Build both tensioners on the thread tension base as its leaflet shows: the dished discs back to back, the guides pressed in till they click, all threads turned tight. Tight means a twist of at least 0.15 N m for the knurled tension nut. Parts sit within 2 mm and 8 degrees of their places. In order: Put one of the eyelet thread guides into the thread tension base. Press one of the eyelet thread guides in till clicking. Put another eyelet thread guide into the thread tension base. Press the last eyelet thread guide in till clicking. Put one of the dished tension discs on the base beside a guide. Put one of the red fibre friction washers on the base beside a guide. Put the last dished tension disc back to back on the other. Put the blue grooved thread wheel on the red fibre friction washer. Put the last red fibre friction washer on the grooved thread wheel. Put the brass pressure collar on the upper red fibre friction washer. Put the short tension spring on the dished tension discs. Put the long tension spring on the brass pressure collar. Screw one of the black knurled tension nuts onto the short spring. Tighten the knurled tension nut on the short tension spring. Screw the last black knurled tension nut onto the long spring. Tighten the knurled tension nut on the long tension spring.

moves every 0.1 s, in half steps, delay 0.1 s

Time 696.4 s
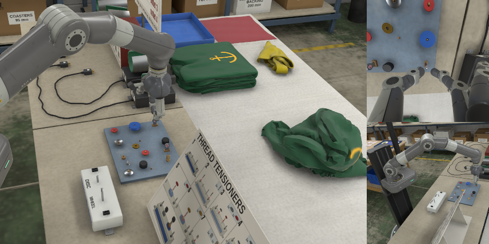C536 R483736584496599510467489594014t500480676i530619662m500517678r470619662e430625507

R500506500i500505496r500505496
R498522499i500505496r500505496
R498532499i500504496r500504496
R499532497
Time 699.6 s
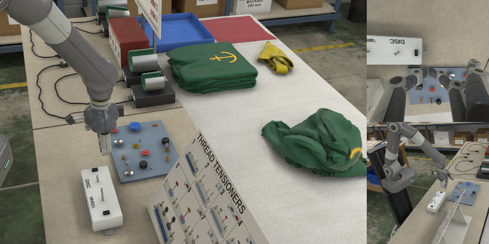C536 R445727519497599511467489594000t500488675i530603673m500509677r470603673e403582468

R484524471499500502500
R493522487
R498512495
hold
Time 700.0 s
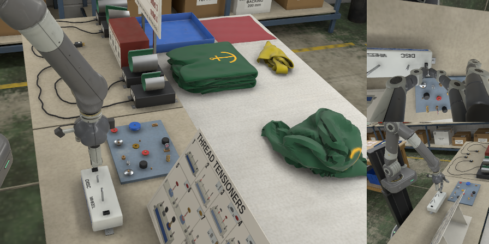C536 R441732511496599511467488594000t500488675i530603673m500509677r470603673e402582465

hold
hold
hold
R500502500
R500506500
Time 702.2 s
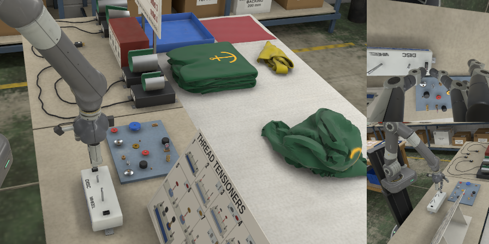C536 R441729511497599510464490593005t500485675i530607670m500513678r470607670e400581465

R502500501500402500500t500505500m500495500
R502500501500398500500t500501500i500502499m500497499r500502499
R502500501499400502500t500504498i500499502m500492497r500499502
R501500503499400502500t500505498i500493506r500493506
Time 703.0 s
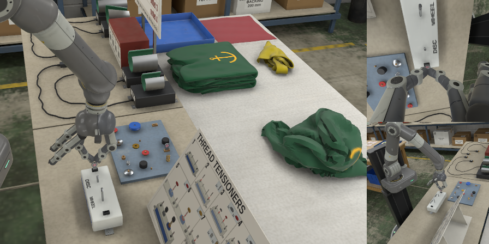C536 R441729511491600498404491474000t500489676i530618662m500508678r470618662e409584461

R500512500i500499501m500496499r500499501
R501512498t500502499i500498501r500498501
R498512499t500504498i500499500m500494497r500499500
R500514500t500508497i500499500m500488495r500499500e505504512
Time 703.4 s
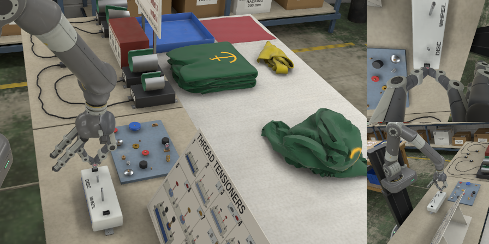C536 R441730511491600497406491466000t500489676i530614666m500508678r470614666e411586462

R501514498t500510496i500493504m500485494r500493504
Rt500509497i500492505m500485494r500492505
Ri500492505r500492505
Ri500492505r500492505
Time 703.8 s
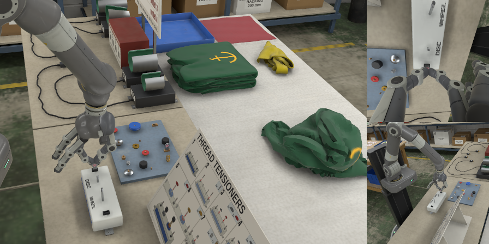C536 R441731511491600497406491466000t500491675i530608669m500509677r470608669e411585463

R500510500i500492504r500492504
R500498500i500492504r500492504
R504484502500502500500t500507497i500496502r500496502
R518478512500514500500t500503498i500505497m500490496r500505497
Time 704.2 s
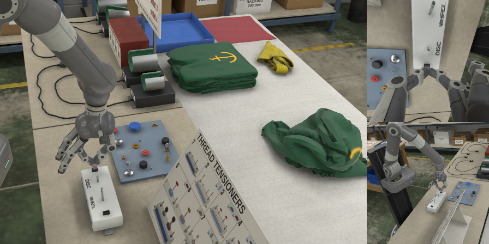C536 R441731511491600497406490466000t500491675i530598675m500509678r470598675e410585463

R533480523500524500500t500496500i500519489m500501499r500519489
R544490528499532502500t500491500i500523485m500508500r500523485
R546496529499536502500t500491501i500516489m500509501r500516489
R543498530500536500500i500512491r500512491
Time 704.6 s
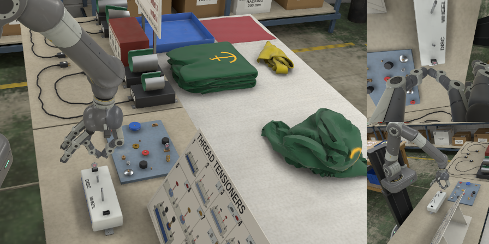C536 R448727515490599498402490482000t500487675i530613666m500510677r470613666e412586464

R543498530501536498500
R543500530500536500500
R544502528500536500500m500501500
R544502528501536498500
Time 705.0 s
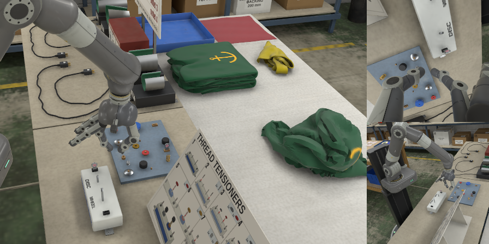C536 R457726522489599501401489510013t500480676i530624657m500517678r470624657e417590467

R544502528501536498500
R543502530500536500500
R543502530500536500500
R543502530501536498500
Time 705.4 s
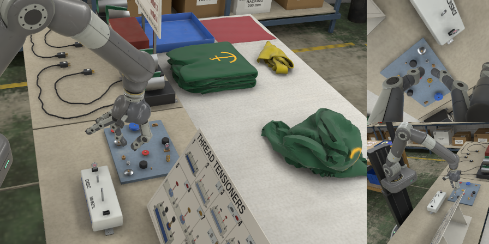C536 R467727529490599504408489538014t500480676i530625657m500518678r470625657e422594472

R542504527501536498500
R541506529503536499500
R543506530503536499500
R544506528500536500500
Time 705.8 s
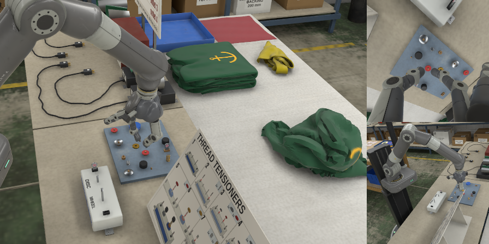C536 R477728536491599507422489562014t500480676i530625657m500518678r470625657e426599476

R541506529500536500500
R541510529501536498500
R541512529501536498500
R542514527501536498500
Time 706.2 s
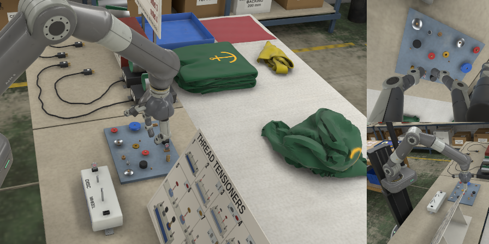C536 R486730542493599509443489581014t500480676i530625657m500518678r470625657e430605482

R538518527501534498500
R528524520501526498500
R517524511501514498500
R508514502
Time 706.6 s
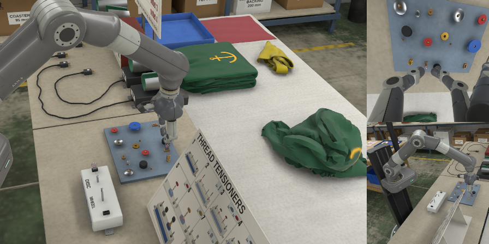C536 R494734548496599510465489593014t500480676i530625657m500518678r470625657e434612487

R502504501
R498500499500500500500
hold
R500500500
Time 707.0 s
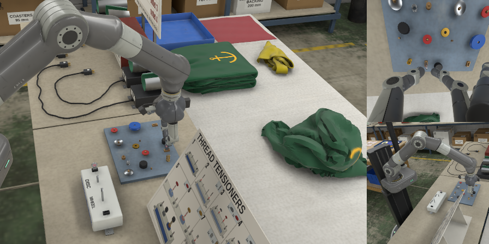C536 R495736548496599510467489594014t500480676i530625657m500518678r470625657e434613488

hold
R499510502
R499520502
R500526500
R500526500
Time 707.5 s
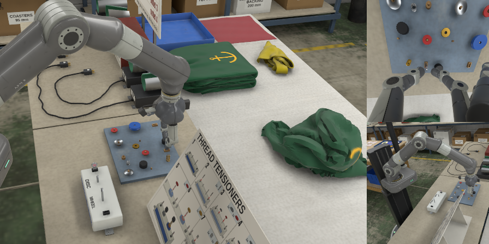C536 R495738549496599510467489594014t500480676i530625657m500518678r470625657e435614489

R500522500
R500516500t500505500m500495500
Rt500506500m500494500
Rm500494500
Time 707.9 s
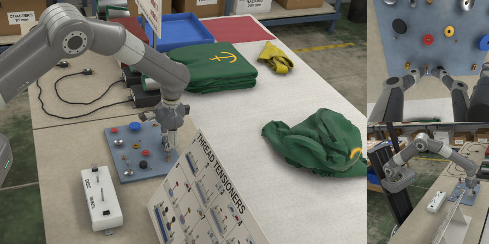C536 R495743549496599510467489594013t500481676i530625657m500517678r470625657e437617490

Rt500506500m500494500
Rt500506500m500494500
Rt500501499m500498499
Rt500504498i500498502m500492496r500498502
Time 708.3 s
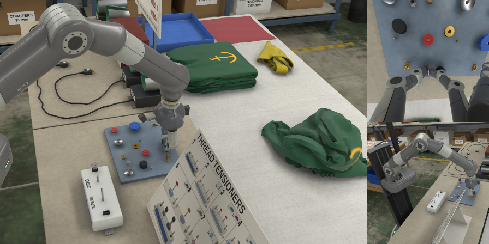C536 R495743549496599510467489594001t500487677i530625657m500511679r470625657e437617490

Rt500507496i500494505m500487493r500494505
Rt500509496i500493506m500485493r500493506
R500498500t500509496i500492506m500486494r500492506
R500486500t500509496i500492506r500492506
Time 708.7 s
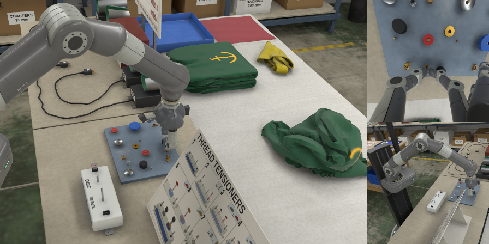C536 R495743549496599510467489594000t500488676i530620661m500509678r470620661e437617490

R497470496i500492506r500492506
R486460475i500492505r500492505e478462481
R476458448502500501500i500492505r500492505e472448467
R466464425i500492505r500492505
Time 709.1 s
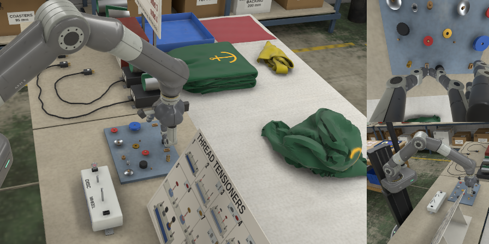C536 R494738547497599510467489594000t500488675i530610668m500509678r470610668e434612488

R458472409i500492505r500492505
R454478405
R453482402
R454484400
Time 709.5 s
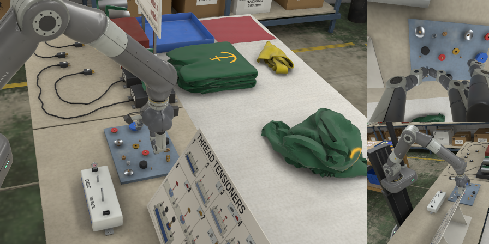C536 R485731528497599511467488594000t500488675i530601674m500509678r470601674e426599476

R454486400
R453488402
R453492402
R453494402
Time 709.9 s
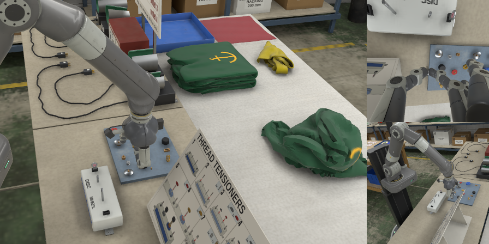C536 R475728506497599512467488594000t500488675i530600675m500509678r470600675e417589463

R451496401
R453498402
R454502405
R458508414
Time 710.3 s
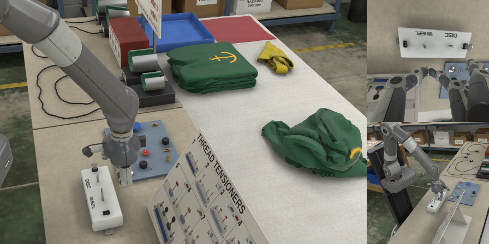C536 R464727484497599512467488594000t500488675i530600675m500509678r470600675e407583454

R464514428
R479520455
R491524479
R498518492
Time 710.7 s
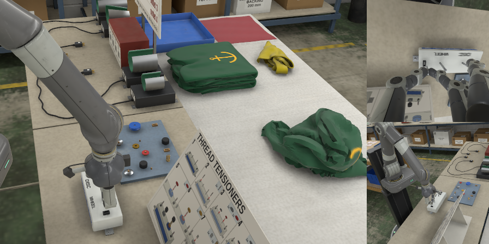C536 R457730468497599512467488594000t500488675i530600675m500509678r470600675e403581448

hold
hold
hold
hold
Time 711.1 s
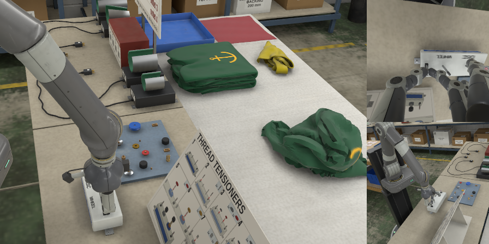C536 R456732467496599511467488594000t500488675i530600675m500509678r470600675e405582448

R500502500
R500506500
R500510500
R500510500
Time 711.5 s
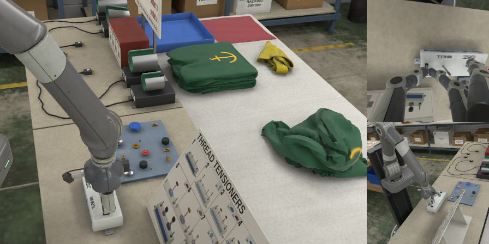C536 R456733467496599511467488594000t500488675i530600675m500509678r470600675e405582448

R500510500e507504508
Re504502509
hold
hold
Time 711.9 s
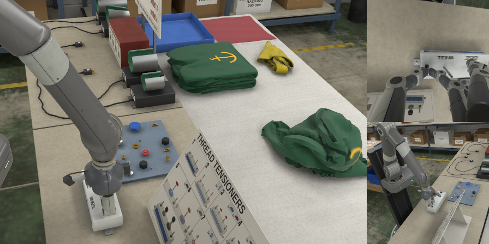C536 R456735467496599511467488594000t500488675i530600675m500509678r470600675e407583449

hold
Rt500505498m500493497
R500500500498498499500t500499500m500499500
Rt500498500m500501500
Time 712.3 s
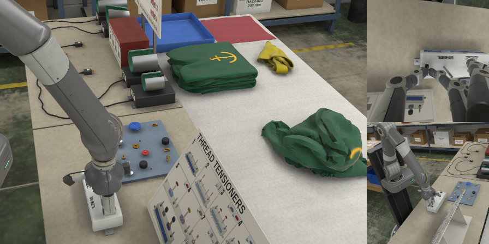C536 R456735467496599511467488594000t500488675i530600675m500510678r470600675e407583449

R500498500500500500500t500497500m500502500
R500488500t500497500m500504500
R500476500498500499500t500497500
R498472499t500498500i500505497r500505497
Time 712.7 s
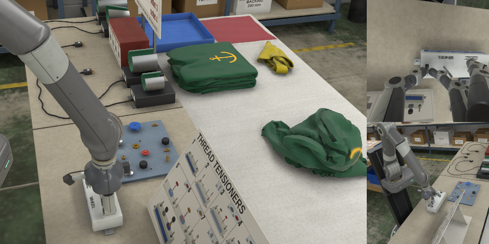C536 R456734467496599511467489594004t500485676i530600675m500512678r470600675e406582449

R498476499498494499500t500504500i500525482m500495500r500525482
R500488500500458500500
R502496501499418502500t500505500m500494500
R502500501499400502500t500505500m500496499
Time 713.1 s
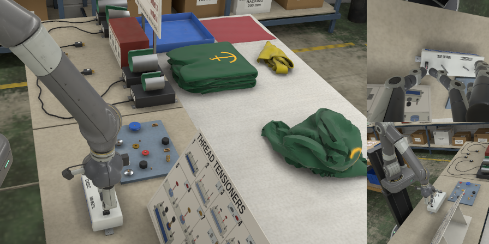C536 R456729467496600509454490588002t500486676i530619662m500511679r470619662e402580449

R504500502500398500500t500502499m500496498
R501500503500400500500t500505498i500497503m500491496r500497503
R501500503500404500500t500503499i500493506m500494498r500493506
R501502503500428500500i500493506r500493506
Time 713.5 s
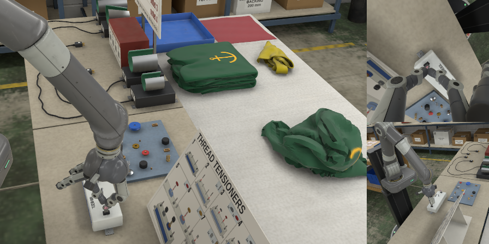C536 R456729467491600503405490530000t500488676i530624657m500508678r470624657e405582447

R500502500500454500500i500494505r500494505e509506475
R498500499500464500500i500495504r500494504e511510451
R498500499500466500500i500496503r500496503e513514439
R500500500500468500500r500497502e516520433
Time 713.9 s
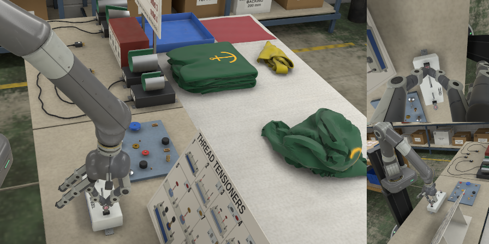C536 R456729468490600499401490486000t500488676i530616664m500508678r470616664e407583441

R499502502500472500500r500497502e517522434
R502506501500484500500t500502499i500498501m500495498r500497502e515518456
R500510500e515514476
R500512500i500498501e513512484
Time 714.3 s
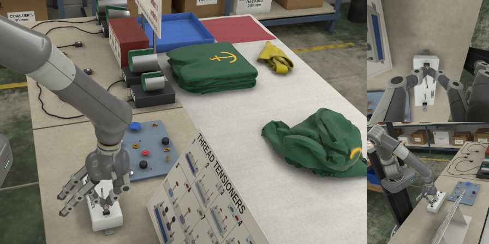C536 R456729468491600497406490466000t500488676i530613666m500508678r470612667e411588428

R500512500i500498501m500496498e511510488
R502516501
R502520501t500504498i500501500m500493498
Ri500501500m500492498
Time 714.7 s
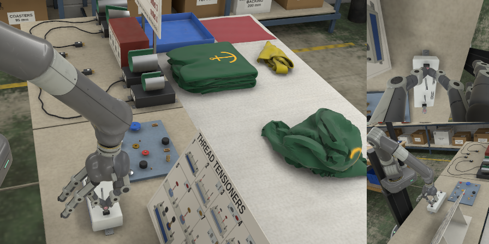C536 R456730468490599496406490467000t500489676i530610668m500508677r470611668e412590426

hold
Rt500504499m500491499
Ri500500499
R502510501
R502492501i500499500
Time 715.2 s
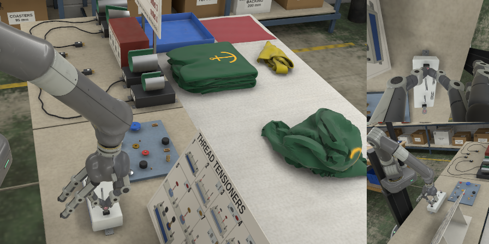C536 R456731468490599496406490467000t500489675i530611668m500508677r470611668e413590426

R502472501e477490488
R499454502t500505498m500491496r500499500e468488478
R498452499t500507497i500498502m500490495r500497501e469488481
R501474498i500496503m500489495r500496502e482494490
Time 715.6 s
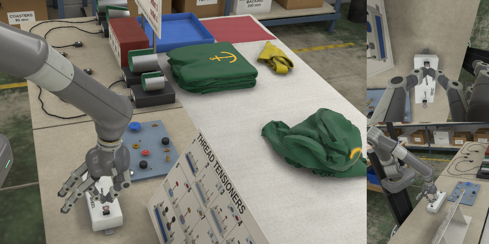C536 R456725468491600497406490467000t500488676i530610668m500507678r470610668e408588424

Rt500508497i500494504m500488495r500495503e496500495
Rt500509496i500494503m500487494r500495503
Ri500494503r500494504
Rt500505498i500494503m500492496r500494503
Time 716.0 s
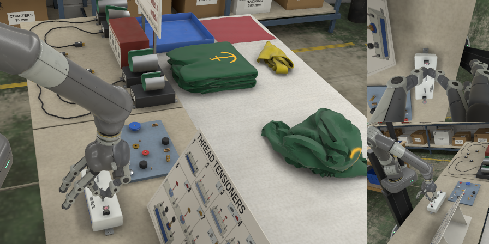C536 R457721468491600497406490467000t500489676i530605671m500507678r470605671e406587422

Rt500492503i500502499m500509503r500501500
R500500500t500462509i500512493m500532508r500512493
Rt500430504i500519487m500560507r500516490
Rt500431498i500518487m500565500r500516489
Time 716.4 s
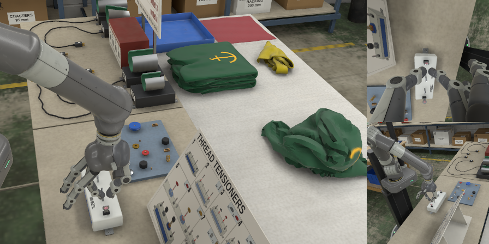C536 R456721468491600497406490467014t500479680i530605671m500517682r470605671e406587422

Rt500454494i500513490m500546495r500513490
Rt500474492m500531492
Rm500516494r500504496
hold
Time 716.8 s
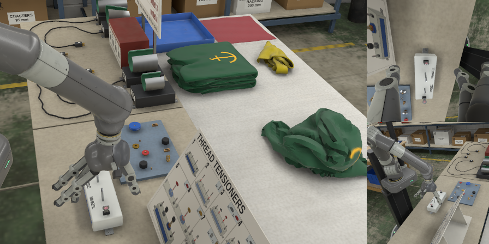C536 R456721468491599497406490467146t500413679i530624657m500583682r470623659e406587422

R501500503t500503498m500496498
R501504512500502500500t500511499m500488499
R502508522501508498500
R506510531501518498500t500509499m500489500
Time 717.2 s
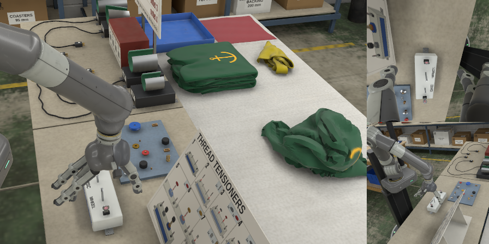C536 R457722469491599497406490467146t500414677i530625657m500583678r470624657e407588423

R507510538501526498500t500507499m500488500
R509512539501528498500t500507499m500488500
R506514540500528500500t500507500m500488500
R504514539501528498500t500507500m500488500
